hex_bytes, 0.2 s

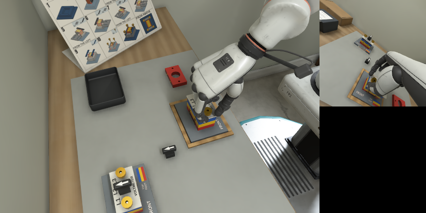R 117 516 369, 0 100 1, -95 0 -30, 8, tips 21 43 177, 30 87 177, 8 57 91, -14 53 84, -30 53 77. Camera 1426, -4 79 61, 100 5 0

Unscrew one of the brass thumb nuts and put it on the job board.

78D88180E800800800F208008008007FE81C813800800800800800800800800800
